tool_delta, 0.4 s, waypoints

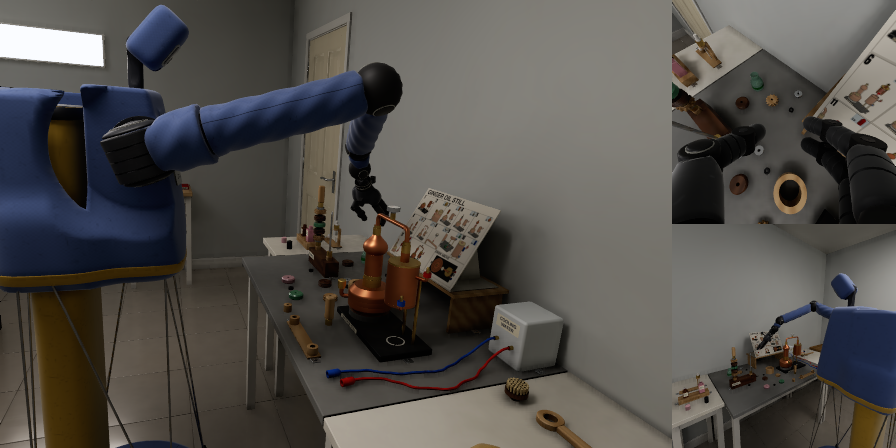R 167 375 1680, 28 78 56, 87 4 -49, 47, tips 0 -36 177, 15 34 178, -15 34 178. Base. Camera 656, 2 23 97, 100 -7 0

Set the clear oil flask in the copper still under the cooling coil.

R540434630505528493501t500500500i500500500m500500500 B500500500
